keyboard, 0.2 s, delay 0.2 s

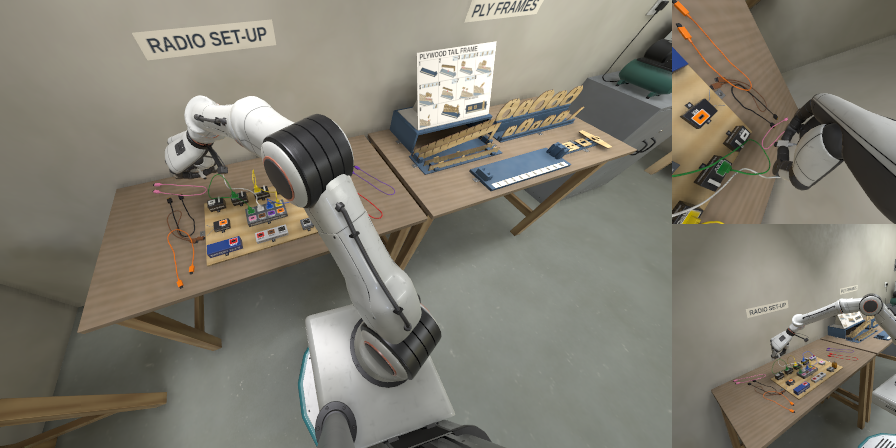R -465 538 605, -12 86 50, -95 5 -31, 0, tips 25 53 154, 27 81 155, 9 64 89, -15 61 80, -31 59 72. Base. Camera 714, 0 81 58, 100 0 0

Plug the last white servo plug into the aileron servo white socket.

> a9 f37 w1 i1
